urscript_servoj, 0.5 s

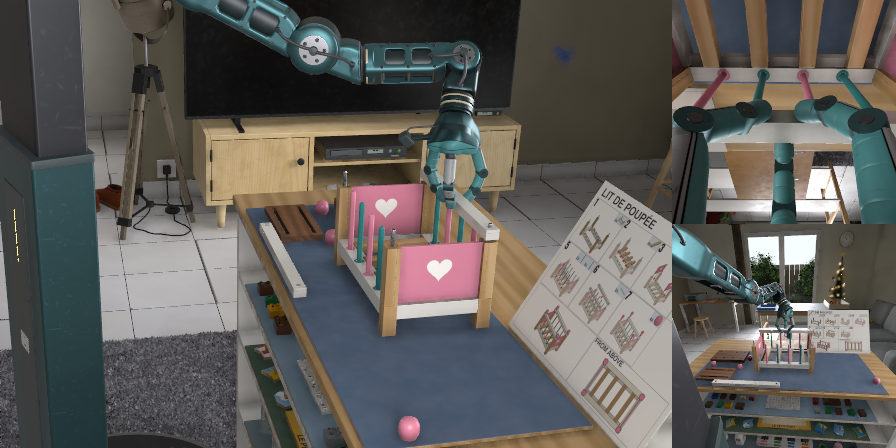R joints 35 56 38 -38 -98 -81, 504 -376 191, 6 -1 -100, 74 68 3, 27, tips 0 -21 150, 17 10 150, -22 13 152. Torso joints 745. Base. Camera -617 -1673 795, 52 77 -36, 84 -54 4
servoj([0.6129, 0.9774, 0.6574, -0.6645, -1.7167, -1.4094])
rq_move(208)
set_thumb([0.000, -0.021, 0.150])
set_index([0.017, 0.010, 0.150])
set_middle([-0.022, 0.013, 0.152])
set_torso([0.745])
set_base([0.000, 0.000, 0.0000])

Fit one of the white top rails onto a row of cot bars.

servoj([0.6131, 0.9802, 0.6259, -0.6611, -1.6938, -1.3919])
rq_move(214)
set_thumb([0.000, -0.025, 0.151])
set_index([0.019, 0.011, 0.150])
set_middle([-0.019, 0.011, 0.150])
set_base([0.000, 0.000, -0.0002])
